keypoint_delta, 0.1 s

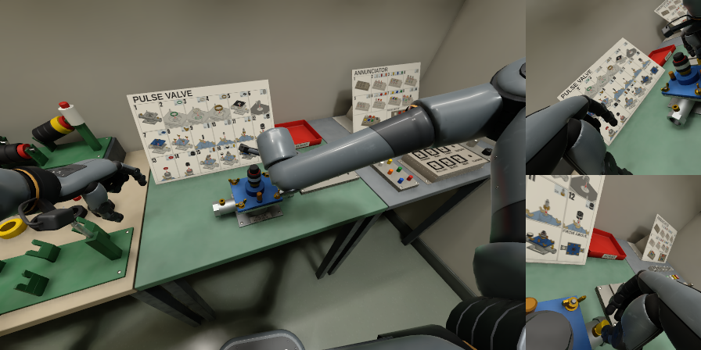R 69 423 418, 0 100 4, 53 -4 85, 15, tips 17 31 123, 25 61 124, 6 63 124, -14 42 57. L -290 316 250, 3 98 19, -10 20 -98, 46, tips 17 -4 124, 27 -89 125, 6 -44 75, -13 -40 66. Base. Head -8 45. Camera 535, 0 71 71, 100 0 0

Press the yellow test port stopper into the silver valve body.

R500488500494501491505500509t500495501i501506500m500505501r500499504 L500500500499501496500499505t500500500i500500500m500500500r500500500 B500500500 E500500
